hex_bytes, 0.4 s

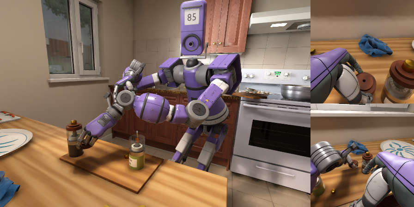R -142 144 718, 24 87 -43, -87 0 -49, 53, tips 15 0 124, 15 93 126, 7 43 74, -10 40 66. L -258 275 532, -52 84 16, 29 0 96, 33, tips 15 -13 124, 15 -78 125, 6 -44 65, -10 -41 57. Base. Camera 368, 1 21 98, 100 -3 0

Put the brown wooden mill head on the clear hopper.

80080080080080080072C8008008008008008008008008008008008006F087B46C800800800CEF8008008008008008008007F37ED800800800800800800
